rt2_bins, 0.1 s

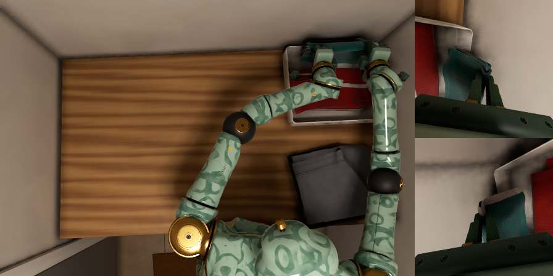R 838 -146 980, 79 11 -60, -57 -19 -80, 9. L 784 18 976, 78 15 -60, 57 20 79, 10. Base. Camera 251 234 2025, 13 4 -99, 29 -96 0

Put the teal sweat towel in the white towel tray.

0 128 128 126 128 128 128 243 128 128 127 128 127 128 241 128 128 128
